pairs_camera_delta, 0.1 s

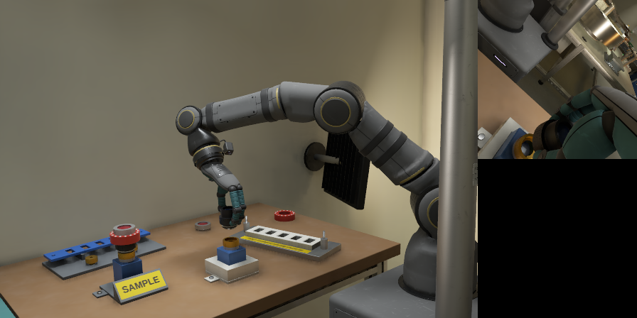R -18 119 1054, 4 98 18, 55 13 -83, 33, tips 13 16 104, 18 61 105, 3 62 106. Base. Camera 428, -4 -98 -18

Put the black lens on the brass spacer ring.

position x=+3 y=+19 z=+4 grip=-15 thumb thumb_x=+2 thumb_y=+20 thumb_z=-5 index index_x=-1 index_y=-13 index_z=-3 middle middle_x=+0 middle_y=-8 middle_z=-2 | base forward=+0 left=+0 turn_left=+0.0
